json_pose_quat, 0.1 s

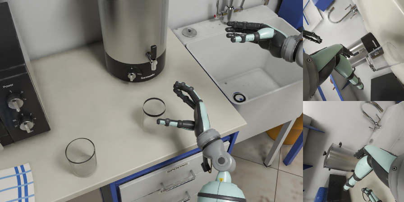R 486 -355 322, 97 23 -4, 20 -92 -34, 96, tips 15 -12 123, 21 106 124, 4 106 125, -13 107 122. L 604 -211 136, 99 -8 7, 9 99 -15, 96, tips 15 12 123, 21 -106 124, 4 -106 125, -13 -107 122. Camera 459 348 822, 22 -61 -76, -94 -35 1
{"right": {"position": [0.486, -0.355, 0.322], "rotation": [0.197, -0.720, 0.040, -0.664], "gripper": 0.096, "thumb": [0.015, -0.012, 0.123], "index": [0.021, 0.106, 0.124], "middle": [0.004, 0.106, 0.125], "ring": [-0.013, 0.107, 0.122]}, "left": {"position": [0.604, -0.211, 0.136], "rotation": [0.725, -0.023, 0.683, -0.083], "gripper": 0.096, "thumb": [0.015, 0.012, 0.123], "index": [0.021, -0.106, 0.124], "middle": [0.004, -0.106, 0.125], "ring": [-0.013, -0.107, 0.122]}}

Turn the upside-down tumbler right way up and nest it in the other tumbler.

{"right": {"position": [0.486, -0.354, 0.322]}, "left": {"position": [0.606, -0.225, 0.125], "rotation": [0.662, 0.019, 0.746, -0.070]}}
